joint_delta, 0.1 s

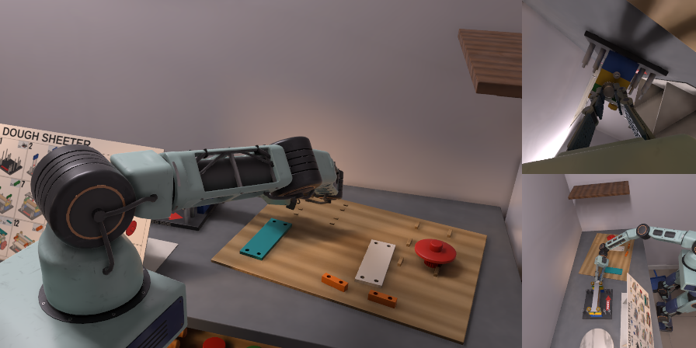R joints 28 96 50 45 21 79 18, 632 166 900, -10 98 -18, -74 -20 -65, 22. Torso joints 409. Base. Camera -392 -474 1509, 80 41 -44, 47 -88 2

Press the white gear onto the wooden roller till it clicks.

R500499500507501494499478 B500500500
